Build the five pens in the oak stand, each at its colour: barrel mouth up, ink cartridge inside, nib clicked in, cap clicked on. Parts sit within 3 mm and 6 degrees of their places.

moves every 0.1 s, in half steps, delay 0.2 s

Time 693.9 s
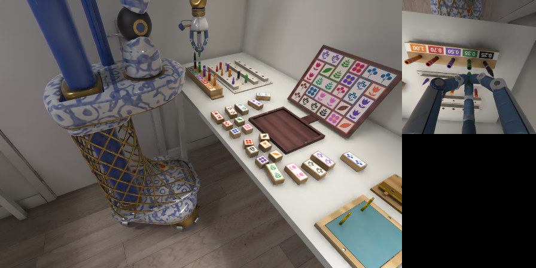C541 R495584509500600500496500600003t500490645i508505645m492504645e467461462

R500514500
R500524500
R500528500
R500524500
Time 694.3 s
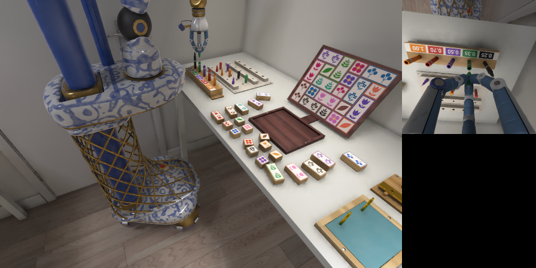C541 R495586509500600500497500600003t500490645i508505645m492505646e469462464

R498520499
R500516500
R500518500
R499520502
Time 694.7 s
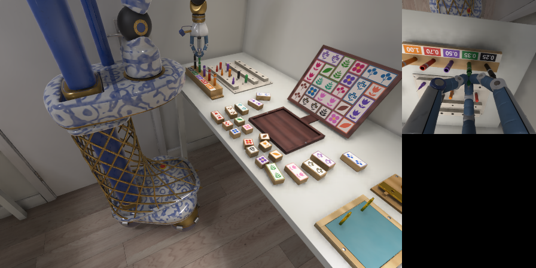C541 R495591509500600500497500600003t500490645i508505645m492505646e472464466

R500520500
R500518500
R501522498t500513493i484490489m517490488
R500524500t500515491i480489486m520488485
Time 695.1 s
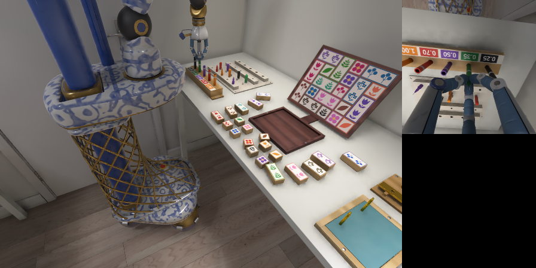C541 R495594509500600500496500600003t500490645i508505645m492505645e473465468

R499524497t500519489i476487483m524486482
Rt500522485i473485478m527484477
R499514497t500525483i470483474m530483473
R499502497i470482473m531482472
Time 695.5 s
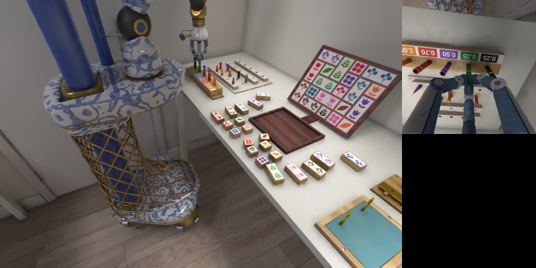C541 R495595509501600501496499600002t500491645i508504644m493504644e474465468

R499490497t500526482i468482471m532481470
R499482497i468481470
R500482500i468482471
Rm532482470
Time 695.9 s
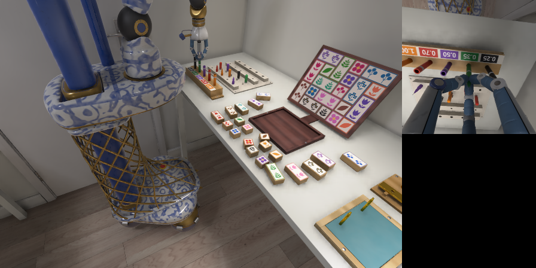C541 R495594509500600500496500600002t500491644i508505644m492504644e472464467

hold
Rt500525483i469482473m531482472
hold
R501502498t500516491i480488485m520488485
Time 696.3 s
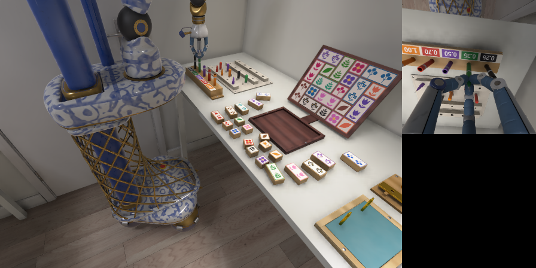C541 R495592509500600500496500600002t500491644i508505644m492505644e472464466

R501512498t500503499i496498498m504498498
R500516500t500499500i501500500m500501500
Rt500499500i501501500m499501500
R500502500t500498499i501501499m499501499
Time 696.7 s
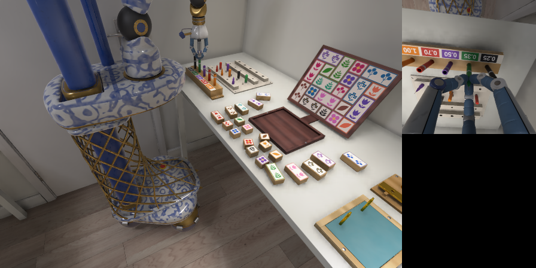C541 R495594509500600500496500600005t500490645i509505645m491506645e473465467

Rt500498499i501501499m499501499
R500494500t500492500i507504500m493504500
R500480500t500491501i508505501m491505501
R501464498i507504502m492504502
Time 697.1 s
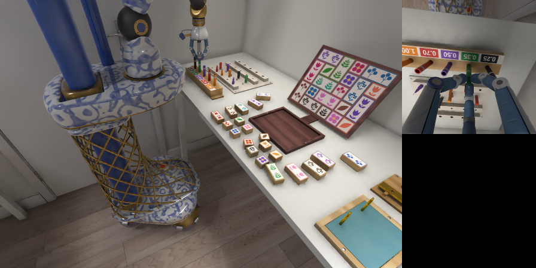C541 R495594509500600500496500600011t500486645i511507644m489507645e473465467

R503450497t500496501
R514450492i502501501
R532464482500502500500t500499501
R552488468500504500500
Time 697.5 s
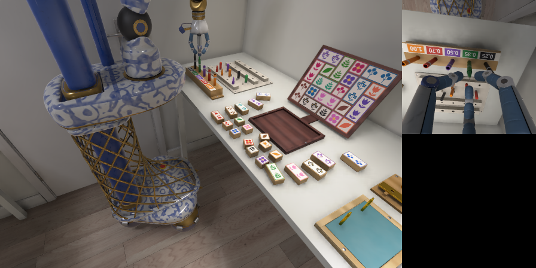C541 R495586508500600500496500600026t500479646i518510646m482511646e469462464

R569512457500506500500
R580530450500506500500
R582540449500506500500
R582544449500506500500
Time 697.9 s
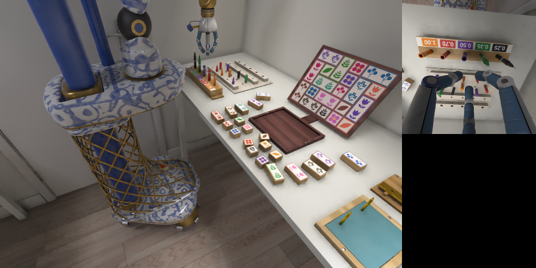C541 R509586500500600500500500600027t500478647i519511646m481511647e473463459

R582546451499506497500
R577548452499506497500
R572546454
R561538461500504500500
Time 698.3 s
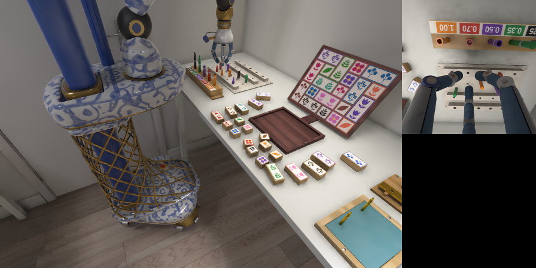C541 R526596490500600500504500600028t500478647i519511646m481511647e487469458

R547528470500504500500
R530518481
R514508490
hold
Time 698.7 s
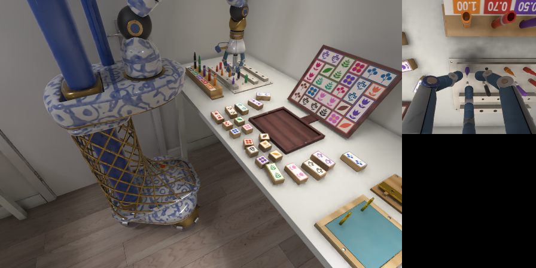C541 R536602483499600500507500600028t500478647i519511646m481511647e495475456

hold
hold
R497506503t500504500i497498500m503498500
R496516505t500511496i487493494m513492494
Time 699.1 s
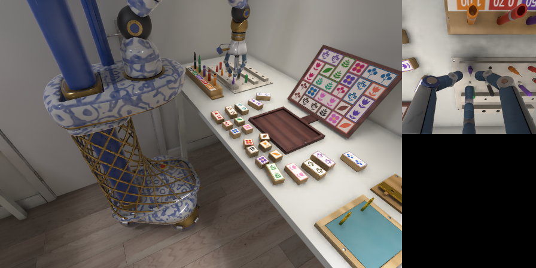C541 R537602483500600500507500600028t500478647i519511646m481511647e495475456

R499524504t500502500i499499500m502499500
R499528502t500508496i490494495m510494495
R500528500t500496502i505502503m495503503
R500526500
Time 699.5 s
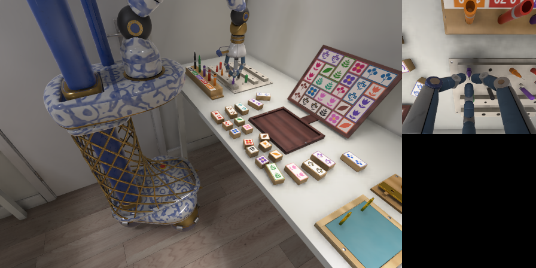C541 R536607484500600500506500600014t500484645i513507644m488507645e498477458

R500520500
R500512500
R498506499
Ri500501500
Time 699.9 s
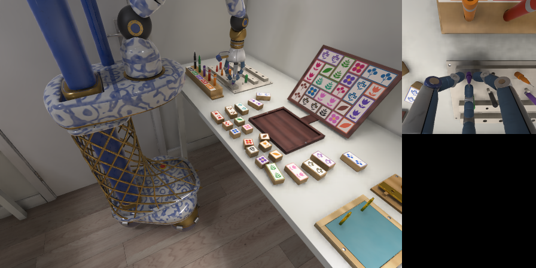C541 R536611484500600500507500600020t500481647i516509646m484509647e500480459

R500500500
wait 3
Rt500505500i496498500m505497500
hold
Rt500505500i496497500
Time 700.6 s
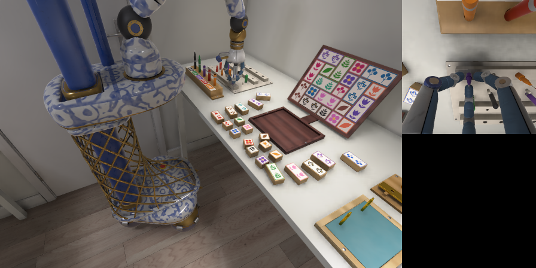C541 R536611484500600500507500600020t500482647i515509646m484509647e500480459

hold
Rt500511495i487492493m514492492
Rt500502500i498499500m502499500
Rt500509496i489494494m511494494
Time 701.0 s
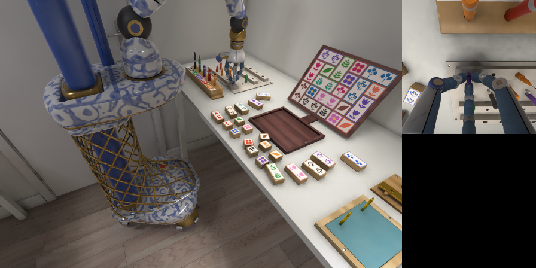C541 R536611484500600500507500600007t500488646i510506646m490506646e500480459

Rt500516491i480489486m520488486
R500492500t500519488i477487482m523486482
R500478500t500515491i481489487m519489486
R489464502t500513493i484490489m517491489
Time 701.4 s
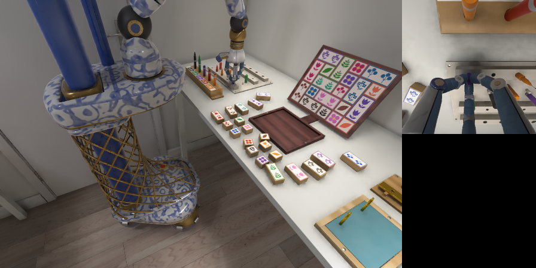C541 R536611484500600500507500600003t500490645i508505645m492504645e500480459

R471458509m516491489
R448452519
R430446528
R416442531t500512493i485490490
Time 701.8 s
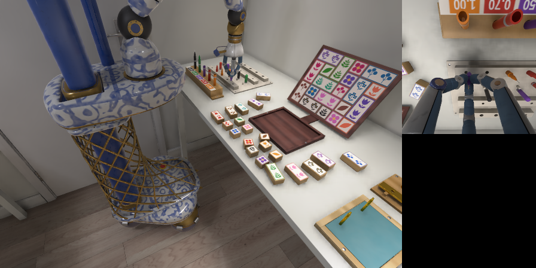C541 R531602486500600500506500600003t500490646i508505645m492505645e493473458

R411444534m515491490
R411446534i486491490
R414450532
R428460527i485491490
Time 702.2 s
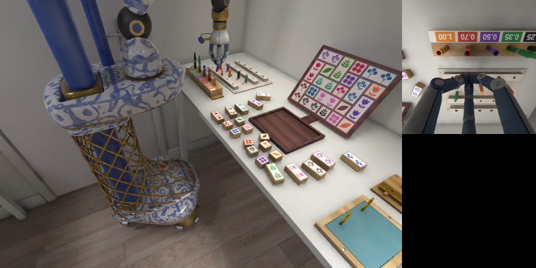C541 R513591492501600500507500600004t500490646i509505645m492504645e477464458

R446474521
R467486514t500514492i484490489m516491489
R485494507
hold
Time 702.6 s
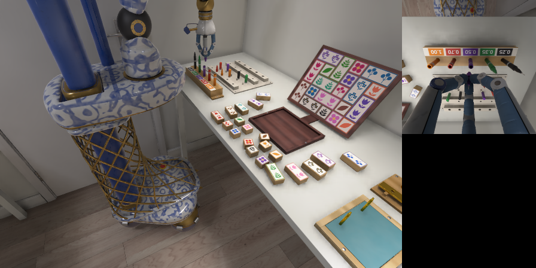C541 R501585497500600500507500600004t500490646i509505645m492504645e467460457

hold
hold
R501512498
R503526497
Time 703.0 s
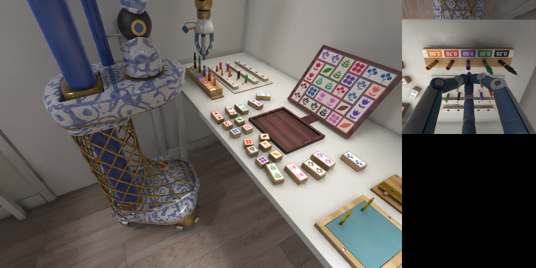C541 R501585497500600500507500600003t500490646i509505645m492504645e467460457

R503530497
R501526498
R500518500
R500516500
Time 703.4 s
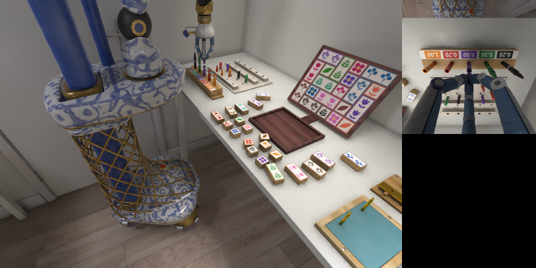C541 R501590496500600500507500600003t500490646i509505645m492504645e471462459

R500516500
R498520499
R501520498
R500520500
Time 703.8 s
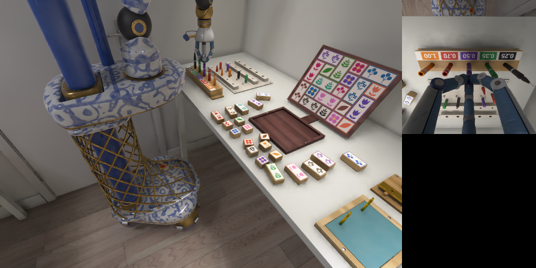C541 R501594496500600500506500600003t500490645i509505645m492504645e473463461

R500524500t500515491i481488487m518489487
R500524500t500517490i478487484m522487484
R501526498t500522486i473484478m527484478
Rt500526482i469482473m531482472
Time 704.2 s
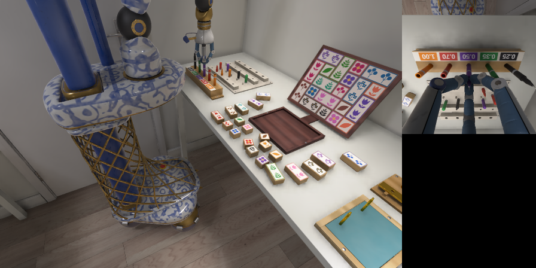C541 R501595497500600501507499600003t500490645i509505644m493504644e474464462

R499516497t500528480i467481470m532482469
R499504497t500529479i466480468m534481467
R499492497t500530477i464479465m535480464
R501482498i464479464
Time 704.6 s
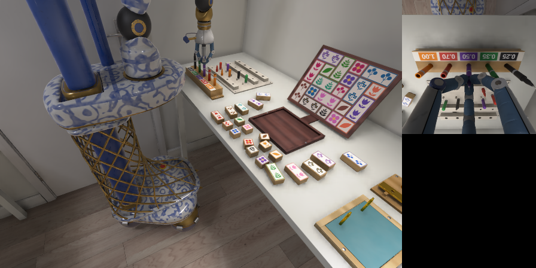C541 R501595497500600501506499600002t500491644i509505644m493504644e474464462

R500482500t500528479i466480467m533481467
Rt500523485i471483476m528483476
Rt500520488i474484480m525485480
hold
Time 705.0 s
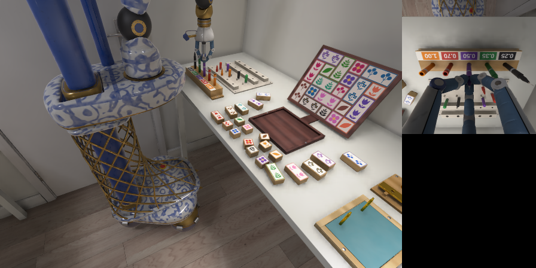C541 R501592496500600500507500600002t500491644i508505644m493504644e472462460

Ri475484480m524486480
R500502500t500512493i485491490m514492490
R500512500t500502499i498499499m502499499
R500514500t500500499i501501500m500501500
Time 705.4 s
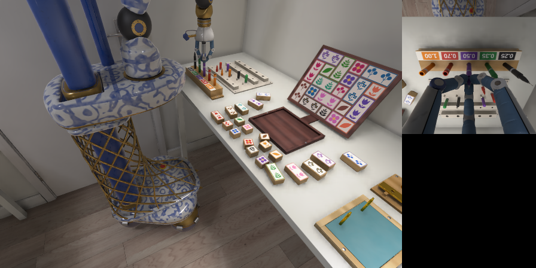C541 R501592496500600500507500600003t500490645i508505645m493504644e472462460

Rt500499500i501501500m499501500
Rt500499499i501501499m499501499
Rt500498499i501501499m498501499
R500490500t500492500i507504500m492505500
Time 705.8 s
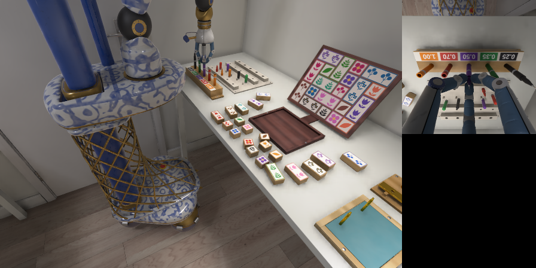C541 R501594496500600500507500600008t500488645i511507645m491506645e474463461

R500474500t500491501i508504501m491505501
R502458501i507503502m492504502
R503448503t500497501
R511456517m498501501
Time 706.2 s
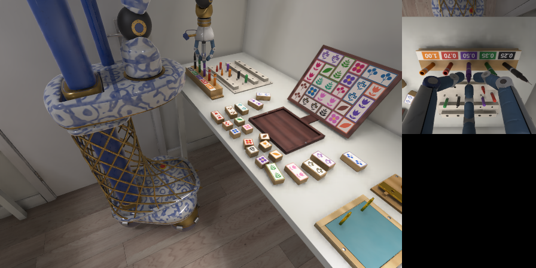C541 R501589497500600500507500600024t500479646i517510645m483510645e470461459

R524484534
R538518552
R550548563
R552562568
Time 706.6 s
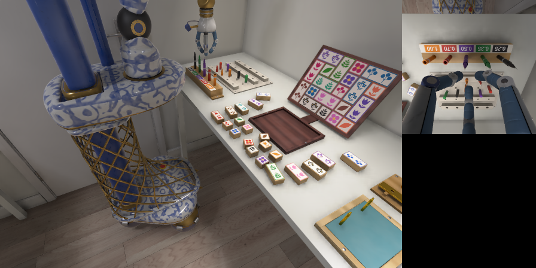C541 R504584501500600500507500600027t500479646i519510646m482511646e469461458

R548568566
R541562557
R531548543t500499500
R519530528
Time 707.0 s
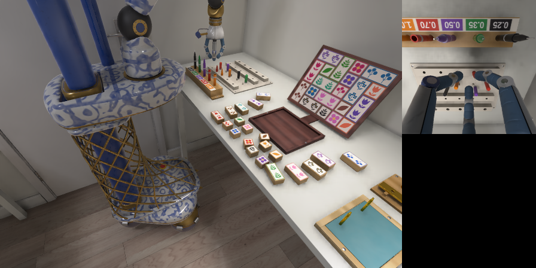C541 R516598516499600499507501600027t500479646i519510646m481511646e486474473

R510512512
R503502503
hold
hold
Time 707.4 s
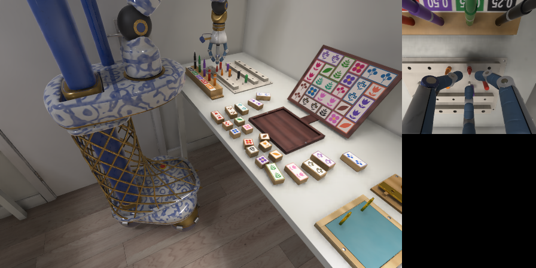C541 R519602520500600500507500600027t500478646i519510646m481511646e489478476

R500508500t500504500i497499500m503499500
R500518500t500510496i487493494m512493494
R499526502t500501500i499499500m501499500
R499528502t500506497i492495496m508495496
